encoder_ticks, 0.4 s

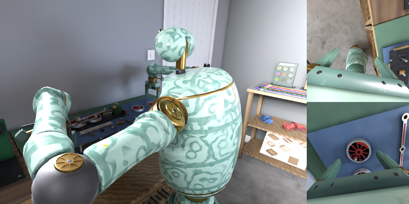R joints 87 88 -73 101 126 -112 -16, 419 -519 72, 1 -1 -100, -91 42 -1, 105. L joints 141 85 -118 130 -120 119 -140, 361 367 124, -1 -1 -100, 58 -82 0, 110. Torso joints 252. Base. Camera -58 717 508, 33 -88 -33, -93 -36 1
3036,3054,1215,3199,3481,777,1866,105,3653,3016,708,3532,682,3406,454,110,252,0,0,2048

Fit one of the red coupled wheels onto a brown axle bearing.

3016,3055,1203,3202,3456,813,1850,105,3652,3015,707,3532,682,3405,454,110,252,0,0,2048
